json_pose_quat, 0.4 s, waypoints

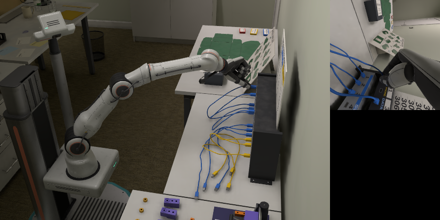R 818 415 198, 76 1 -65, -1 100 0, 0, tips 22 55 177, 23 76 179, 9 62 91, -14 59 81, -31 59 73. Base. Camera 846 -1271 1144, -22 81 -55, 97 24 -3
{"arm": {"position": [0.818, 0.415, 0.198], "rotation": [0.417, -0.002, 0.909, 0.002], "gripper": 0.000, "thumb": [0.022, 0.055, 0.177], "index": [0.023, 0.076, 0.179], "middle": [0.009, 0.062, 0.091], "ring": [-0.014, 0.059, 0.081], "little": [-0.031, 0.059, 0.073]}, "base": [0.000, 0.000, 0.000]}

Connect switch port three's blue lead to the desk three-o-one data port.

{"arm": {"position": [0.829, 0.413, 0.197], "rotation": [0.422, -0.002, 0.907, 0.000], "thumb": [0.023, 0.079, 0.169], "index": [0.027, 0.052, 0.170], "middle": [0.009, 0.064, 0.090], "ring": [-0.014, 0.060, 0.080], "little": [-0.030, 0.059, 0.073]}}
